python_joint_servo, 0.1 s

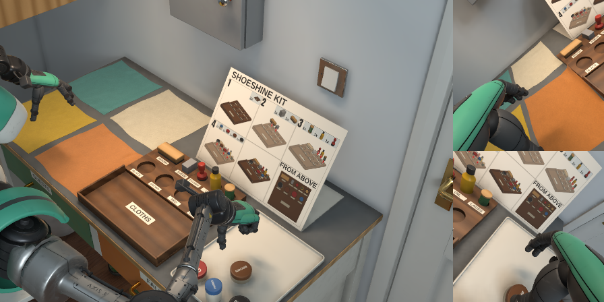R joints 76 77 -77 116 58 -56 43, 513 -296 106, 1 0 -100, 100 7 1, 73, tips 15 3 124, 24 91 125, 6 91 125, -10 40 66, -22 39 59. L joints 13 39 24 142 49 -112 19, 379 316 212, 0 0 -100, -100 0 0, 96, tips 15 12 123, 21 -106 124, 4 -106 125, -13 -107 122, -28 -104 102. Torso joints 241. Base. Camera -139 -981 1172, 51 57 -65, 74 -67 1
right.servo_j([1.327, 1.352, -1.340, 2.030, 1.006, -0.969, 0.755])
right.gripper.move(0.073)
right.move_thumb(0.015, 0.003, 0.124)
right.move_index(0.024, 0.091, 0.125)
right.move_middle(0.006, 0.091, 0.125)
right.move_ring(-0.010, 0.040, 0.066)
right.move_little(-0.022, 0.039, 0.059)
left.servo_j([0.232, 0.681, 0.415, 2.487, 0.858, -1.952, 0.340])
left.gripper.move(0.096)
left.move_thumb(0.015, 0.012, 0.123)
left.move_index(0.021, -0.106, 0.124)
left.move_middle(0.004, -0.106, 0.125)
left.move_ring(-0.013, -0.107, 0.122)
left.move_little(-0.028, -0.104, 0.102)
torso.move(0.241)
base.move(0.000, 0.000, 0.000)

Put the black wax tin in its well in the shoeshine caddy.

right.servo_j([1.297, 1.488, -1.338, 2.084, 1.051, -0.898, 0.700])
right.gripper.move(0.074)
right.move_ring(-0.010, 0.040, 0.065)
right.move_little(-0.021, 0.040, 0.059)
